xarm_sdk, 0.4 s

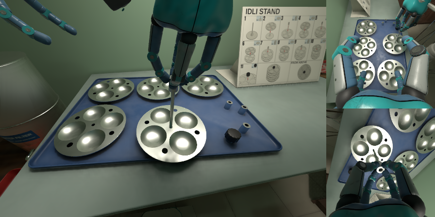R 332 -46 169, 20 11 -97, 97 -20 17, 12, tips 0 -13 123, 12 0 123, 0 12 123, -13 0 122. L 439 142 258, -1 -79 -62, -72 -43 55, 114, tips 0 64 123, 64 0 123, 0 -63 123, -63 0 123. Base. Head -6 42. Camera 160 -9 256, 74 -8 -67, -10 -99 0
right.set_servo_cartesian([332.2, -45.8, 169.5, 170.1, -8.5, 79.9])
right.set_gripper_position(82)
right.move_thumb(0.0, -13.1, 122.5)
right.move_index(11.9, 0.0, 122.9)
right.move_middle(0.0, 12.4, 122.7)
right.move_ring(-13.5, 0.0, 122.5)
left.set_servo_cartesian([439.3, 141.9, 257.7, 138.3, -34.2, -32.7])
left.set_gripper_position(767)
left.move_thumb(0.0, 63.9, 123.2)
left.move_index(63.8, 0.0, 123.1)
left.move_middle(0.0, -63.3, 123.0)
left.move_ring(-62.9, 0.0, 123.5)
base.move(0.0, 0.0, 0.0)
head.move(-6.0, 42.1)

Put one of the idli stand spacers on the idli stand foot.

right.set_servo_cartesian([332.5, -46.6, 139.7, 168.7, -9.6, 80.6])
right.set_gripper_position(1)
right.move_thumb(0.0, -8.2, 119.5)
right.move_index(3.5, -1.0, 118.0)
right.move_middle(-1.0, 5.2, 118.9)
right.move_ring(-4.0, -1.0, 117.5)
left.set_servo_cartesian([439.0, 141.8, 257.9, 138.3, -34.2, -32.7])
left.set_gripper_position(768)
left.move_index(63.4, 0.0, 123.0)
left.move_middle(0.0, -63.7, 122.3)
left.move_ring(-62.7, 0.0, 123.9)
